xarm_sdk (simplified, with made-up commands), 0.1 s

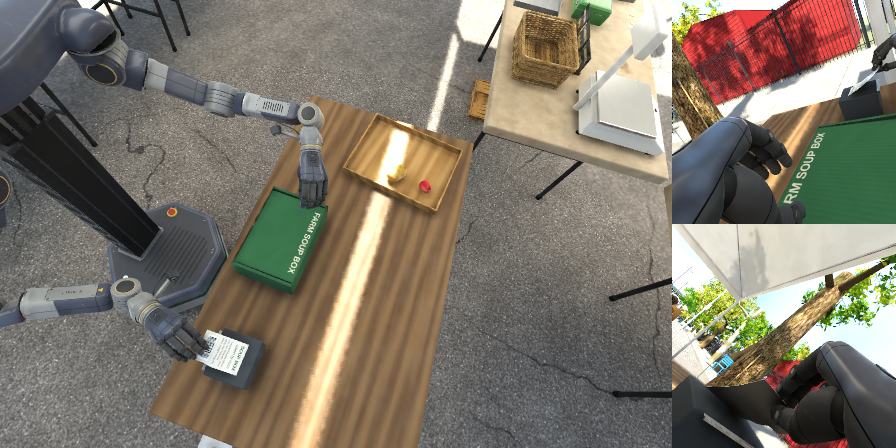R 594 -305 125, 84 -27 -48, 50 2 86, 0, tips 15 43 123, 21 54 125, 4 53 125, -12 47 121, -27 50 109. L 658 151 157, 6 -52 -85, -53 70 -47, 36, tips 15 -21 124, 21 -72 125, 4 -72 125, -12 -73 122, -27 -76 109. Base. Camera 873 -298 1015, -10 43 -90, 93 37 7
right.set_servo_cartesian([593.9, -305.4, 124.8, 118.9, 8.9, 77.2])
right.set_gripper_position(0)
right.move_thumb(15.0, 42.6, 123.2)
right.move_index(20.6, 53.6, 125.4)
right.move_middle(4.4, 53.0, 125.2)
right.move_ring(-12.1, 46.6, 120.9)
right.move_little(-27.2, 50.1, 109.2)
left.set_servo_cartesian([658.5, 151.2, 157.1, -151.1, -13.9, -150.4])
left.set_gripper_position(320)
left.move_thumb(14.5, -21.1, 124.3)
left.move_index(20.8, -72.1, 125.3)
left.move_middle(3.9, -72.4, 124.9)
left.move_ring(-12.4, -73.0, 121.8)
left.move_little(-27.3, -75.6, 109.4)
base.move(0.0, 0.0, 0.0)

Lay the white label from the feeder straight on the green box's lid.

right.set_servo_cartesian([596.1, -304.7, 153.0, 118.9, 8.9, 77.2])
right.move_thumb(16.9, 52.6, 119.2)
right.move_index(20.8, 46.5, 122.5)
right.move_middle(3.9, 49.4, 123.6)
right.move_ring(-12.1, 46.4, 120.9)
right.move_little(-27.3, 50.1, 109.2)
left.set_servo_cartesian([658.5, 151.2, 156.9, -151.1, -13.9, -150.4])
left.set_gripper_position(321)
left.move_thumb(14.3, -21.0, 124.3)
left.move_index(21.2, -72.2, 125.3)
left.move_middle(3.8, -73.2, 125.0)
left.move_ring(-12.4, -73.2, 121.8)
left.move_little(-27.2, -76.0, 109.4)
base.move(0.0, 0.1, 0.0)
